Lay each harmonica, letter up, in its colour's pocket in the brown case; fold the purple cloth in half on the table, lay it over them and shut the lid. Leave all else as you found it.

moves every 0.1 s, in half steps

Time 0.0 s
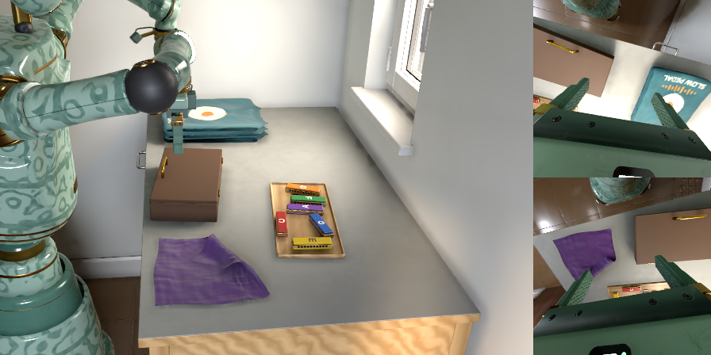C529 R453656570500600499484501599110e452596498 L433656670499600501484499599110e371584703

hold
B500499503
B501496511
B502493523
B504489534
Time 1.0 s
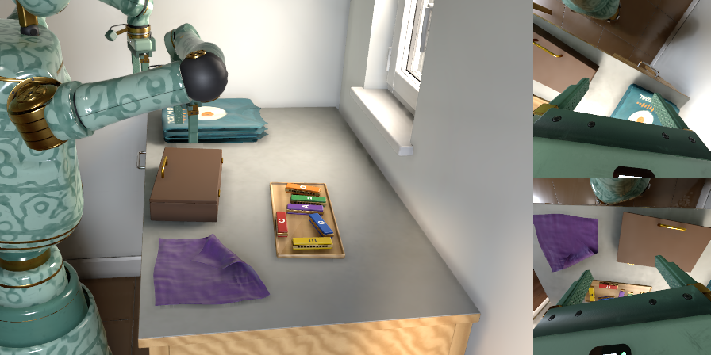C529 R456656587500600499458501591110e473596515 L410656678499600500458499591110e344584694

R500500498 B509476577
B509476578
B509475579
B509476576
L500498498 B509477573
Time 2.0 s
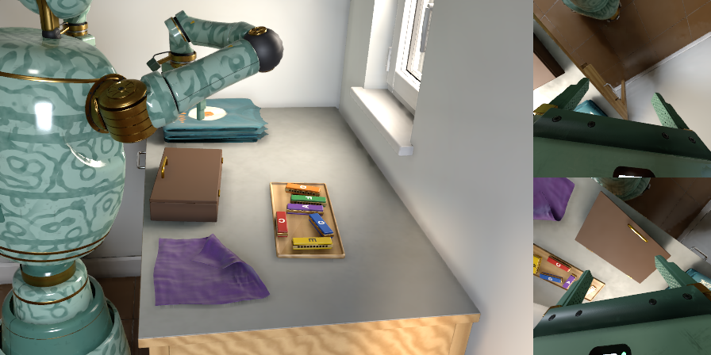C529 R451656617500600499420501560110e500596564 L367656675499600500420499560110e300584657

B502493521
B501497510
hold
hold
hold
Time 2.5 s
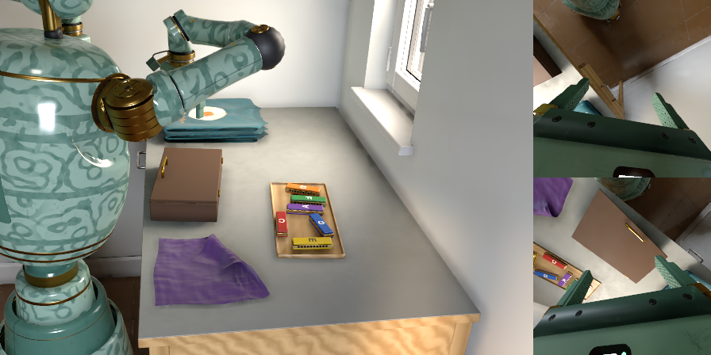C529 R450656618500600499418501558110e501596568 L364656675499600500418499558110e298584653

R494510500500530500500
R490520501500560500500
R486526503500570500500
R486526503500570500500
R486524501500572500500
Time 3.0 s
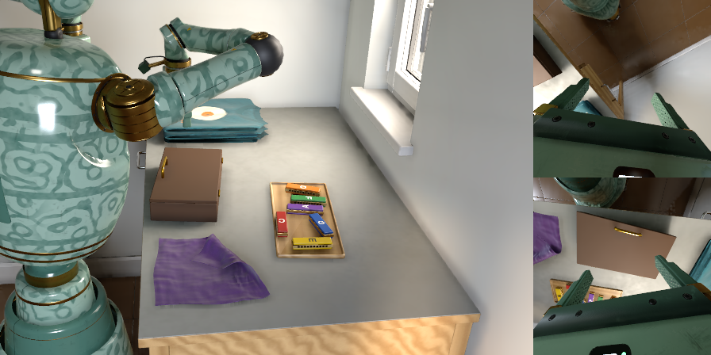C529 R447662619500600499460501592110e501601571 L364656675499600500418499558110e298584653

R488524501502572500500
R488524501502572500500
R488524503500572500495
R488524503500572500500
R486526503500570500484
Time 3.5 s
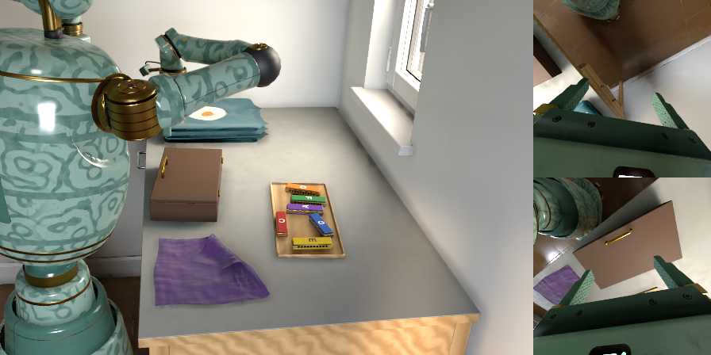C529 R444669620500600499527501596091e500608574 L364656675499600500418499558110e298584653

R486526501500570500500
R488524501502570500485e495540510
R488524501502572500500
R488524501500570502484
R488524503500570500500
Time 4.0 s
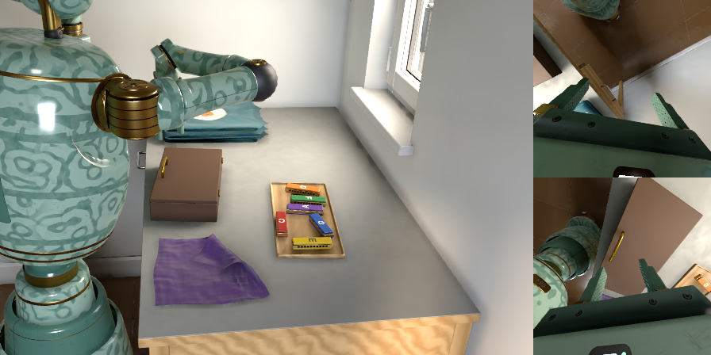C529 R441676621500600499580501559058e499618577 L364656674499600500418499558110e298584653

R488524503500572500484
R490522501500572500500
R492522502502568500494
R492536502502552500500
R490546501500534500500
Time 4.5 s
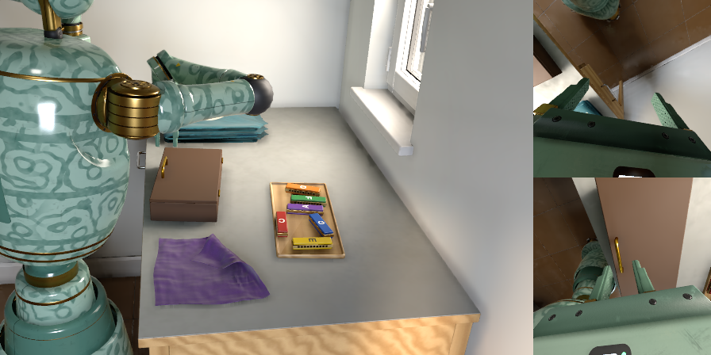C529 R438684622500600500600500506036e497627578 L364656674499600500418499558110e298584653

R494534500500518500500
R498514498
hold
hold
R498498500
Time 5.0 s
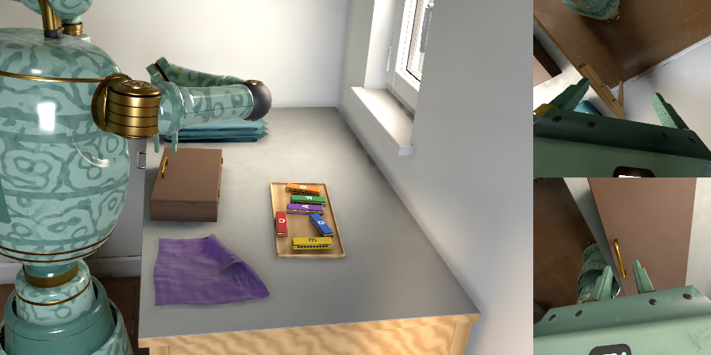C529 R437687622500600500600500501036e496630579 L364656675499600500418499558110e298584653

hold
hold
hold
R496518496
R494536492
R494540494
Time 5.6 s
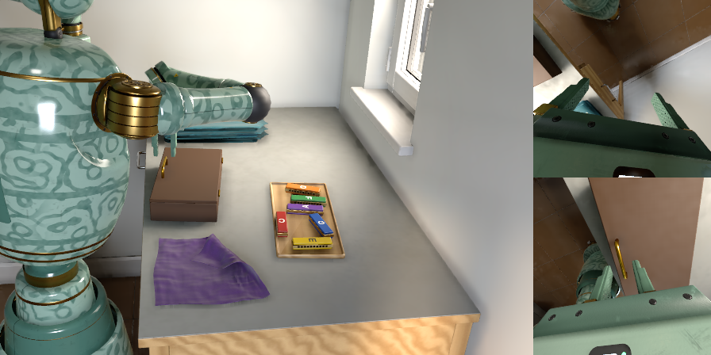C529 R437691621500600500600500501036e496633578 L364656675499600500418499558110e298584653

R498536496
R498532498
R500528500
R500516498
R500506498
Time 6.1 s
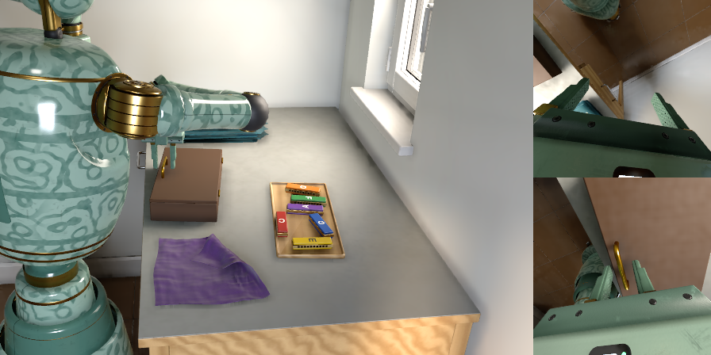C529 R436699621500600500600500501036e495638578 L364656675499600500418499558110e298584653

hold
R500498500
R500498500500500500471
hold
hold
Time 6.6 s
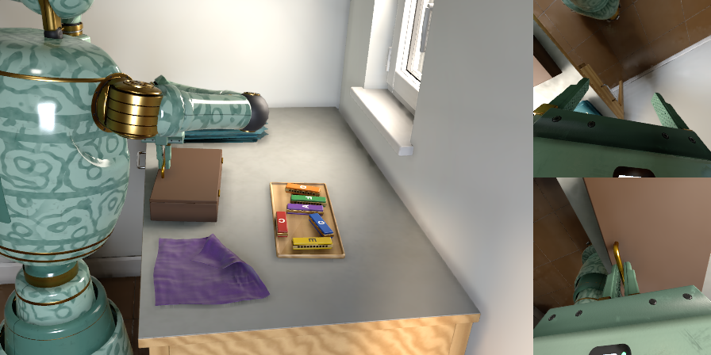C529 R436699621500600500600500501007e495638578 L364656675499600500418499558110e298584653

hold
R500496498
R504486498
R508470498
R516456499e512480495
R522448499
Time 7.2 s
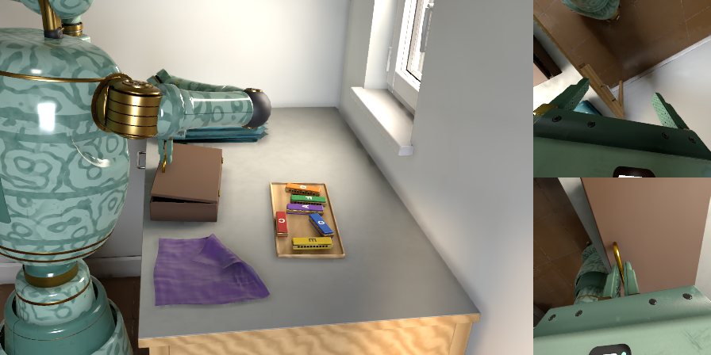C529 R438693621500600500600500502008e496635577 L364656675499600500418499558110e298584653

R534442500500500502500
R544436501500500504500
R556436501500500504500
R564442502500500504500
R570450500500500504500
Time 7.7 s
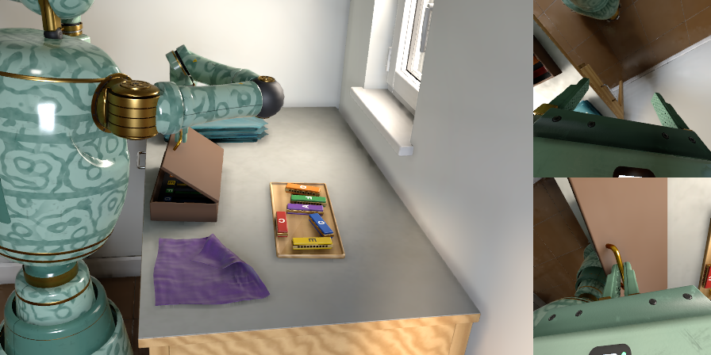C529 R450677621496600500600504501008e504625570 L364656675499600500418499558110e298584653

R576456500502500506500
R580466501502500508500
R582476501500500508500
R584484501500498508500
R584494501501498510500
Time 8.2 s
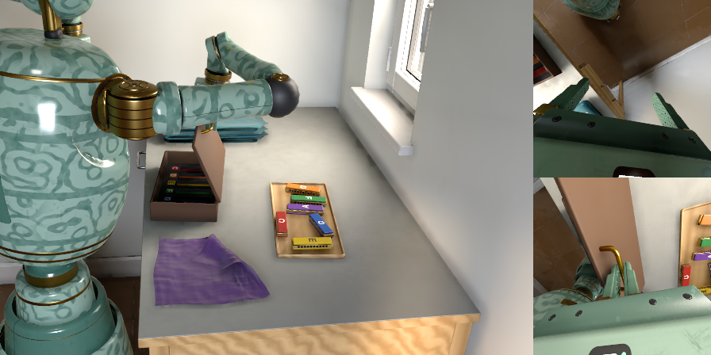C529 R468668621489599499599511501008e511619557 L364656675499600500418499558110e298585653

R584502501501500510500
R576508500499500510500
R566514500499498510500
R558516499501498510500
R548516499502500508500
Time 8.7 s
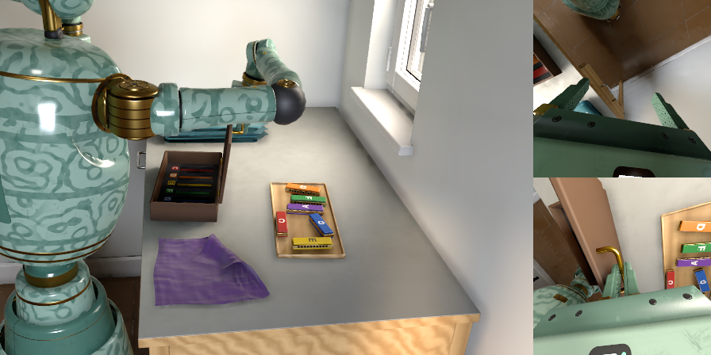C529 R490671622477597499597523501008e514621550 L364656675499600500418499558110e298585653

R538516498502500506500
R522508499
R508502498500498500500
hold
hold
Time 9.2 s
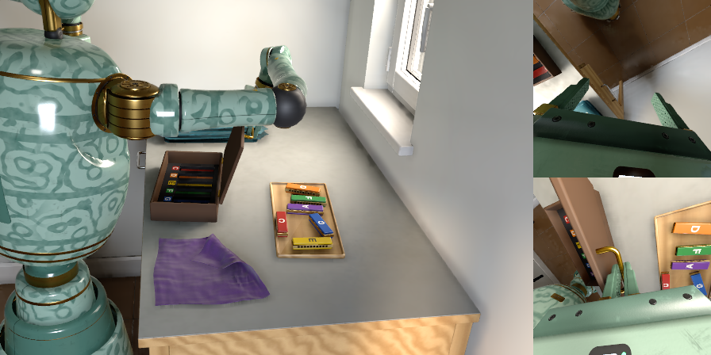C529 R495673621473596499596527501008e514622549 L364656675499600500418499558110e298584653

R500496498500498500508
hold
hold
R498500500
R500498500
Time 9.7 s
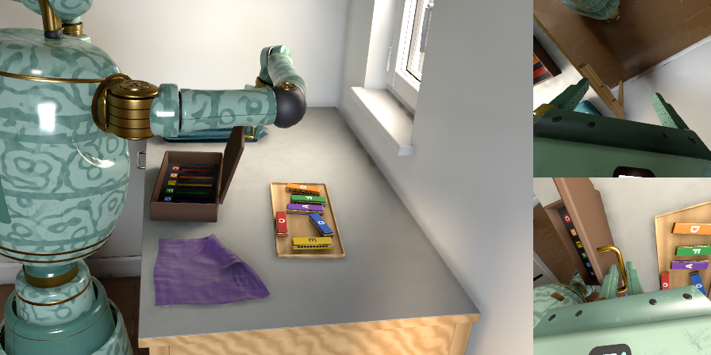C529 R495673621473596499596527501016e514622549 L365656675499600500418499558110e298584653

R508484500
R516466499
R522446495500500502500
R531438488500500500500
R542466462496500492500
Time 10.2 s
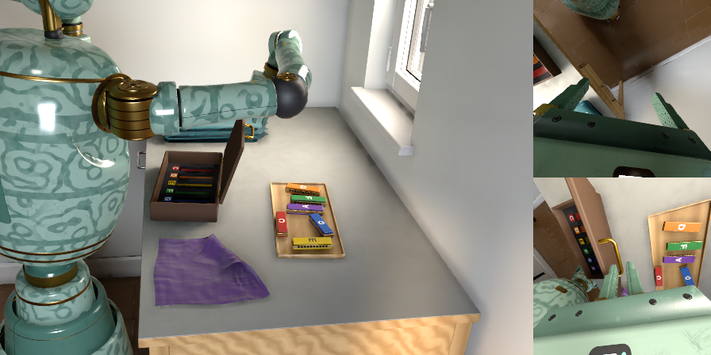C529 R501662620474597499596526501016e514616548 L364656675499600500418499558110e298584653

R552508435491500483507
R546540425495498484500
R540558424501500486507
R534566426503500488500
R530568428503500490507
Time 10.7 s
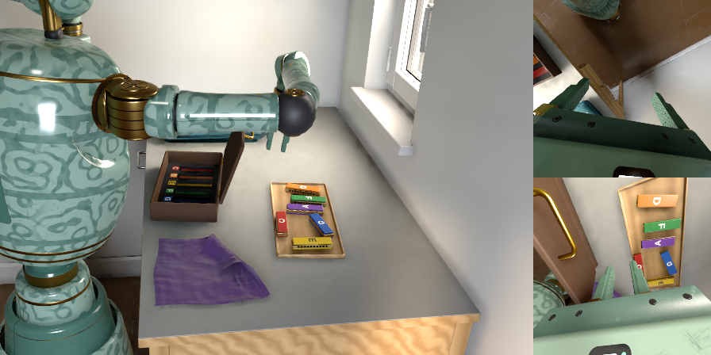C529 R512675600487599497599513501035e517618530 L365656674499600500418499558110e298585653

R528570428503500490500
R528568430503502488500
R524566427503502486500
R520566427503500488500
R515570445501500490500
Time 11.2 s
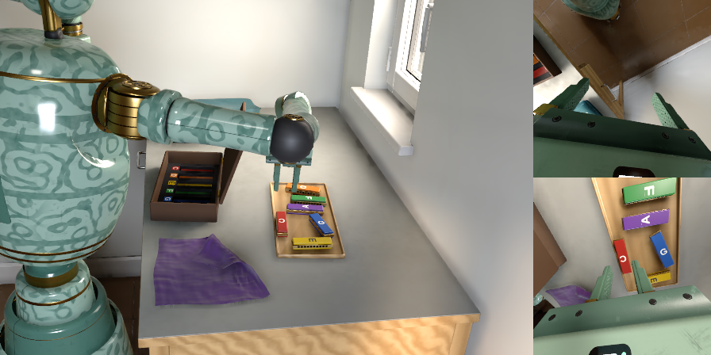C529 R518692582496600500600504501035e515624511 L364656674499600500418499558110e298585653

R508570464500500492500
R503546482
hold
R500502498
hold
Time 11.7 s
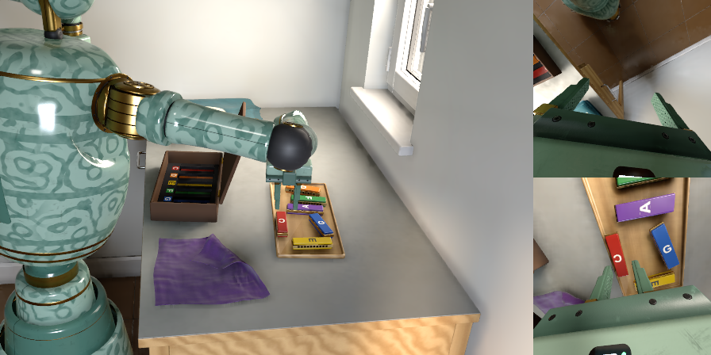C529 R519702577500600500600500501035e514626507 L364656674499600500418499558110e298584653

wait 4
R498496500
hold
R500498500
hold
hold
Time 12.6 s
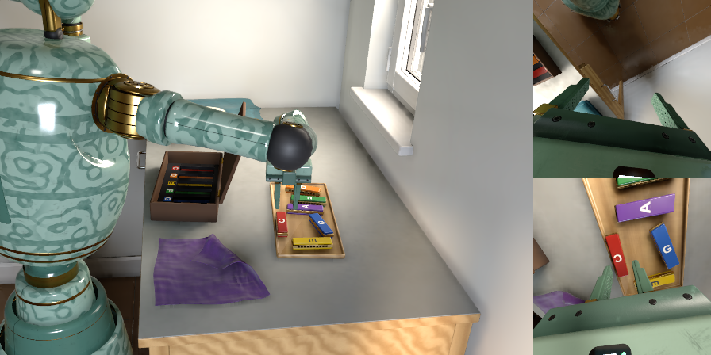C529 R519702577500600500600500501035e514626507 L364656674499600500418499558110e298584653

R492530502
R488558501500498500500
R490562499
R492548500
R496526500
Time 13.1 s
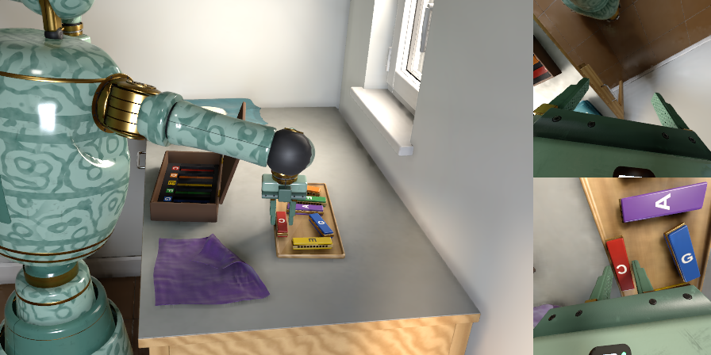C529 R517715577500600500600500502035e514631510 L365656674499600500418499558110e298584653

R498508500
hold
hold
R500498500500500500465
hold
hold
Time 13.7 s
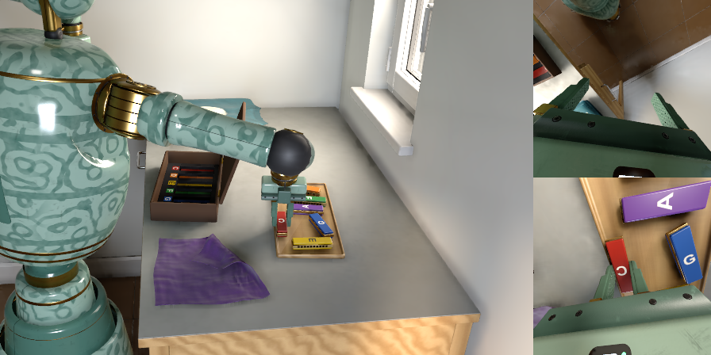C529 R517715577500600500600500502026e514631511 L364656674499600500418499558110e298584653

hold
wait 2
R506458508
R511416519
R508396535500492500500
R501394546500482500500
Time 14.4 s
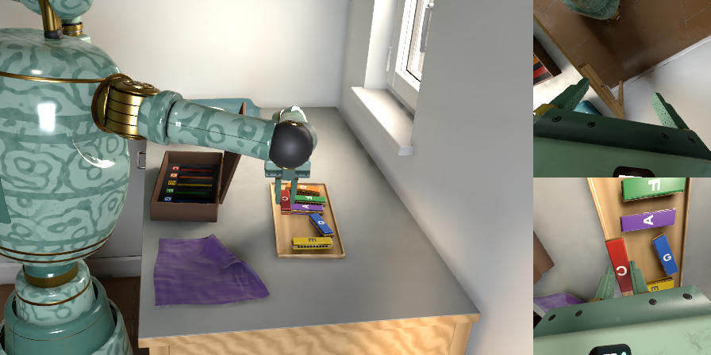C529 R519698583500600500600500506026e515627511 L364656674499600500418499558110e298584653

R497392556500478500500
R495394560500476500500
R490394564500476500500
R486394565500476500500e502452560
R476400563500476500500
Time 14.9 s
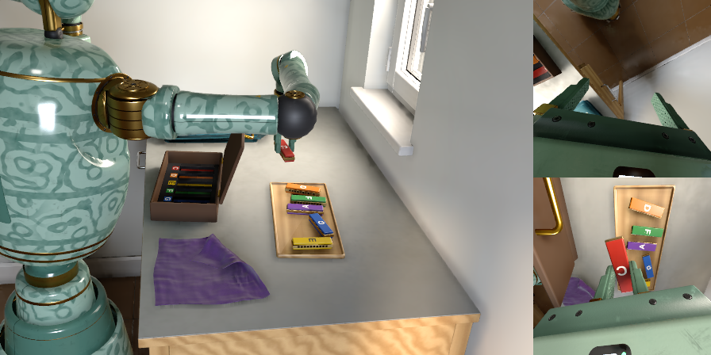C529 R517669600500600500596500528026e517617525 L365656675499600500418499558110e298584653

R462404564502474500500
R440416563502466502500
R420430559500460502500
R403450552500458502500
R389470544500456502500
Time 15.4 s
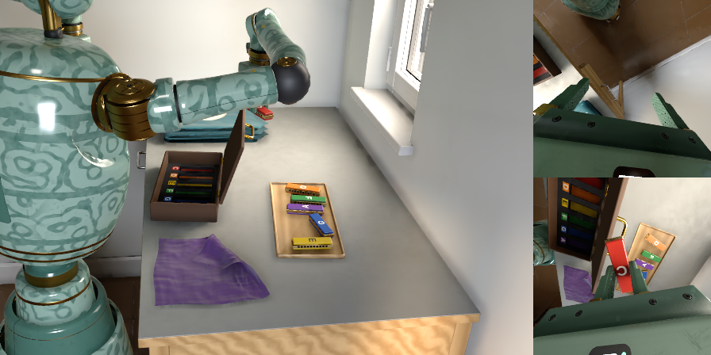C529 R497651616498600500581501559026e514606543 L364656675499600500418499558110e298584653

R384492537500456502500
R382508535500456502500
R390528540500454502500
R399546546500452502500
R415566553500454502500
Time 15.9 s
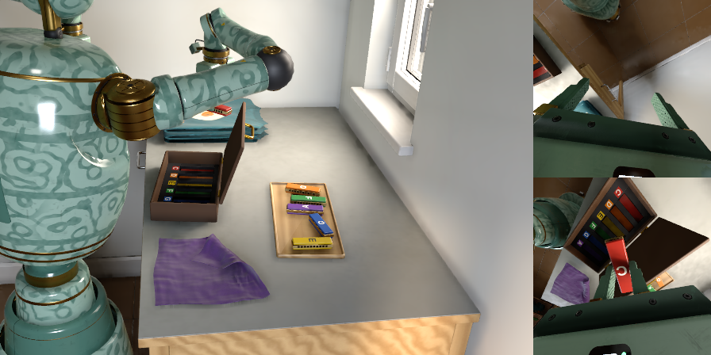C529 R468657627498600498549503587026e507606563 L364656675499600500418499558110e298584653

R434582558502456500500
R454598559504458498500
R469606558504460498500
R479608557504458498500
R483610555504456498500
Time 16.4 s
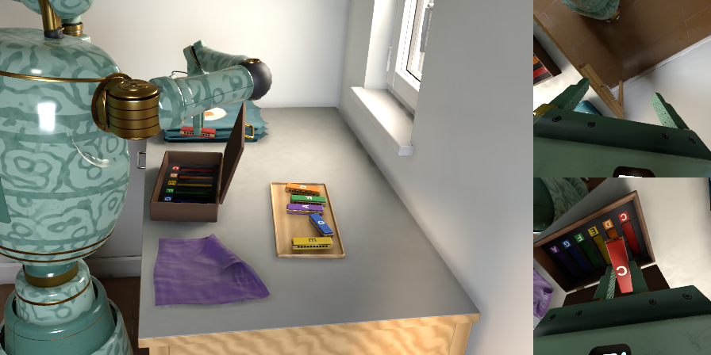C529 R458684643499600499511501599026e496618580 L364656675499600500418499558110e298584653

R487604545504468498500
R492592536502482498500
R497576520e475554513
R500566508
R502550500502500500500
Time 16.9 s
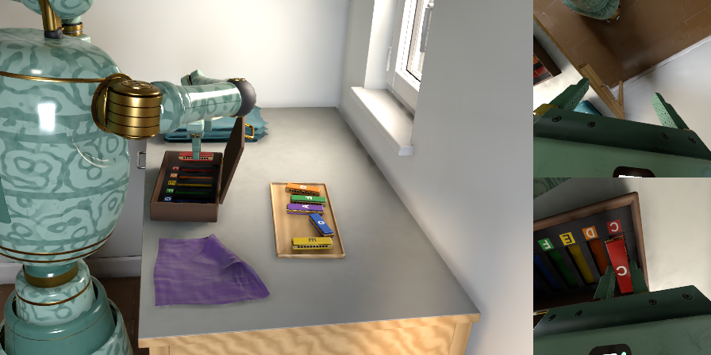C529 R456705650500600499499501600026e487632587 L364656675499600500418499558110e298584653

R502532500
R502514498
R500504498
hold
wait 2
R502504498
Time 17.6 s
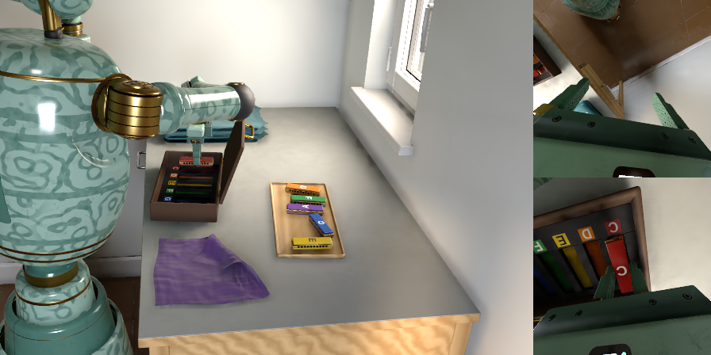C529 R456708650500600500498500600026e486635587 L364656675499600500418499558110e298584653

R504508498
R504514498
R502518500
R498520500
R498518500
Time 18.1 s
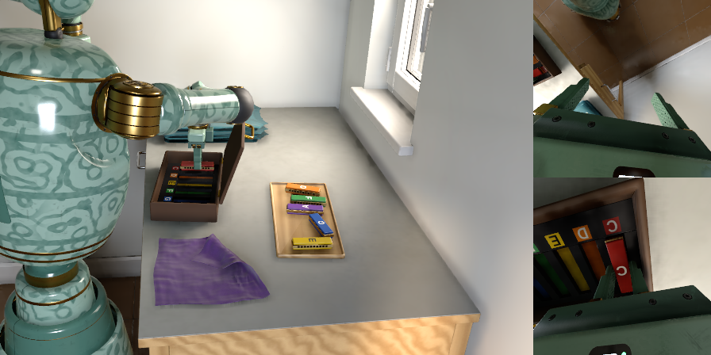C529 R456712650500600500498500600026e486637587 L364656675499600500418499558110e298584653

R500512498
R500506498
hold
hold
R500502500500500500510
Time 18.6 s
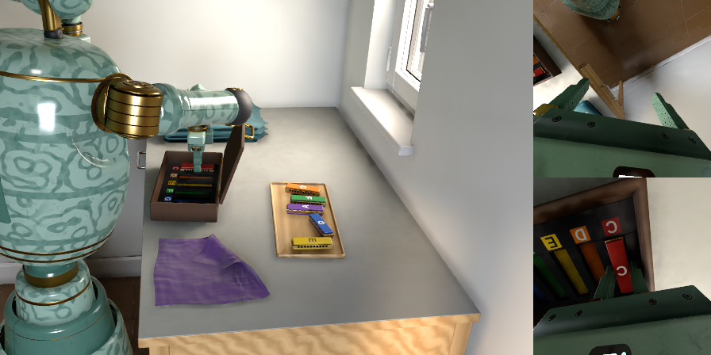C529 R456714650500600500498500600028e485638587 L364656675499600500418499558110e298584653

R500502500500500500509
R500502498
hold
R500482498
R502446498
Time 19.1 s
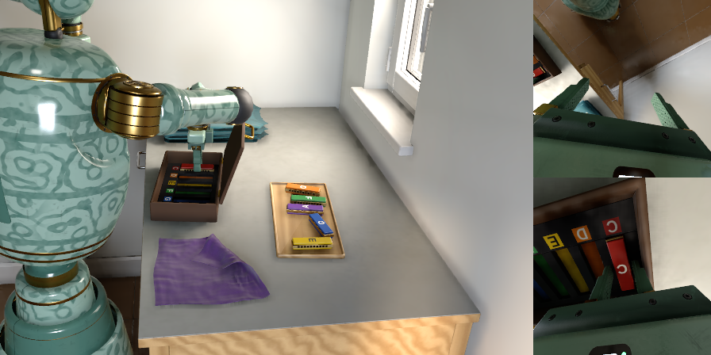C529 R456711650500600500498500600034e485637587 L365656675499600500418499558110e298584653

R508416496
R521406491
R533404488
R541406484498502498500
R545406483
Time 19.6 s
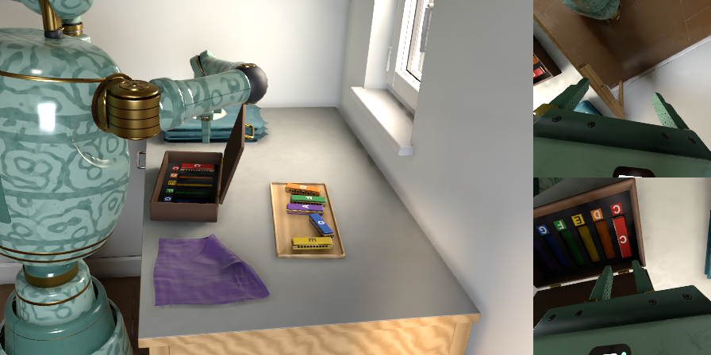C529 R464686647501600500499500600034e493622583 L365656675499600500418499558110e298584653

R547406483498500498500
R551406483
R553410483496500498500
R557414481496502498500
R565418480e518458467
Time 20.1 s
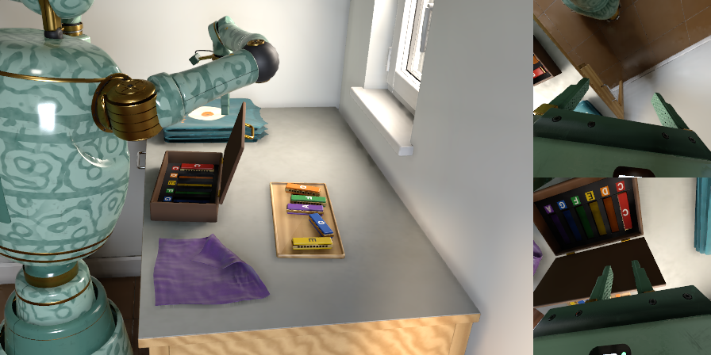C529 R479662642503600498500502600034e499606575 L364656675499600500418499558110e298584653

R577432478500508502500
R587456479502516506500
R591486479503522510500
R593516479505522512500
R591542479504520508500
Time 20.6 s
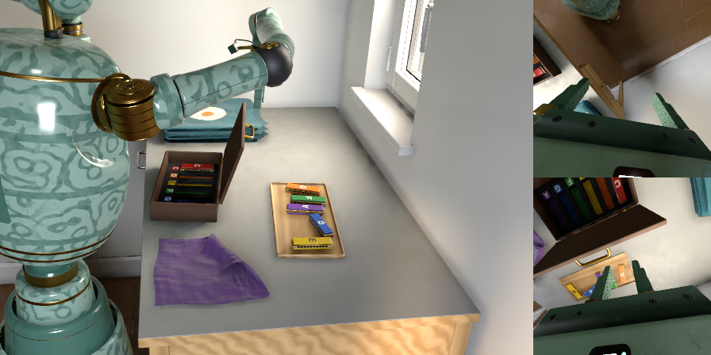C529 R503657637494600502516499599034e506604564 L364656675499600500418499558110e298584653

R585558477502514504500
R576568476500510500500
R568574476500506496500
R564580474498502494500
R562584474498502494500
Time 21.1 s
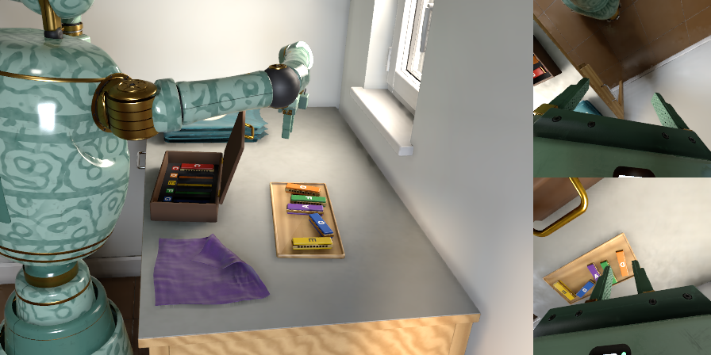C529 R522677630496600501522500598034e510614558 L364656674499600500418499558110e298584653

R558586475498502492500
R554586475498502492500
R545584479498502494500
R533580484
R519560491
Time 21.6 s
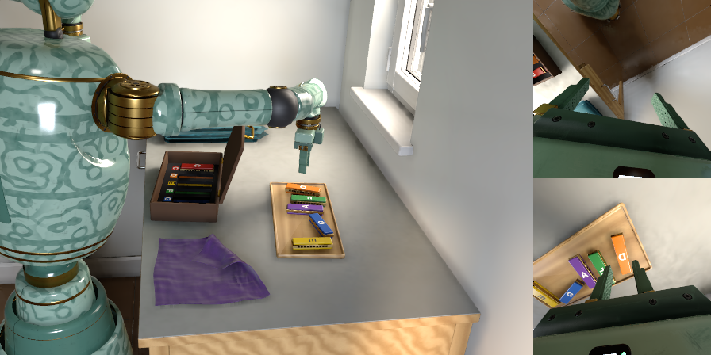C529 R533698625500600500524500597034e510626558 L365656674499600500418499558110e298584653

R508530496
hold
hold
R500526498
R504550498500498500500
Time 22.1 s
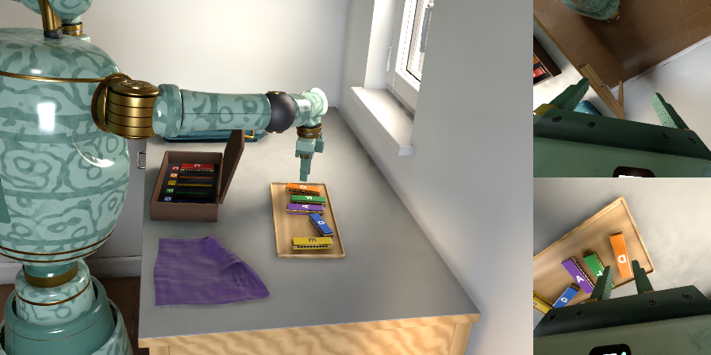C529 R534706624500600500523500597034e509629559 L364656674499600500418499558110e298584653

R504556498
R502550498
R500544498
R500536498
R500520500
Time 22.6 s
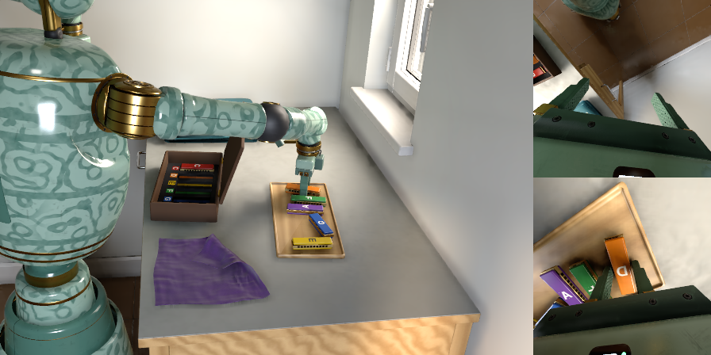C529 R535717624500600500523500597035e506637562 L364656674499600500418499558110e298584653

hold
R500506498500500500465
hold
R500506500
hold
hold
